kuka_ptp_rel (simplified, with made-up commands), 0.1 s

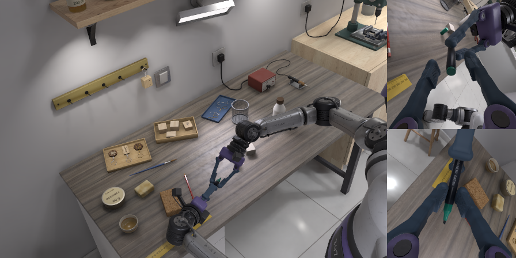R joints 49 58 -53 103 -86 47 -53, 552 -218 134, 41 67 -62, 91 -29 30, 13. L joints 58 -10 -37 39 -82 75 -16, 569 -156 144, -22 -93 -29, -46 -16 87, 42. Torso joints 143. Camera 355 641 1162, 22 -72 -66, -97 -23 -7

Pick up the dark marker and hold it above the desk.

R: PTP_REL {A1 -0.03, A2 0.03, A3 0.02, A4 -0.01, A5 0.06, A6 -0.02, A7 -0.06}
R: GRIP(9.4)
L: PTP_REL {A1 0.36, A2 -1.05, A3 -0.14, A4 -1.59, A5 0.00, A6 -0.52, A7 -0.77}
